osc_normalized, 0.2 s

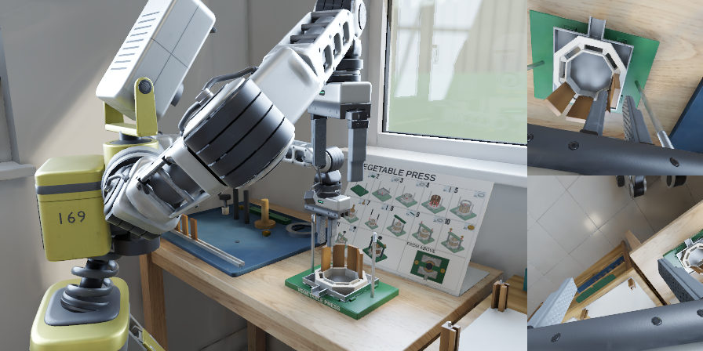R 330 -300 404, 0 0 -100, 0 100 0, 110. L 495 76 125, 0 0 -100, -41 91 0, 22. Base. Camera 42 -881 535, 28 93 -22, 96 -29 -2

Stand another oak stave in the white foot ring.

[0.000, 0.000, 0.000, 0.000, 0.000, 0.000, -1.00, 0.001, 0.000, 0.226, 0.000, 0.000, 0.000, 0.60, 0.000, 0.000, 0.000]
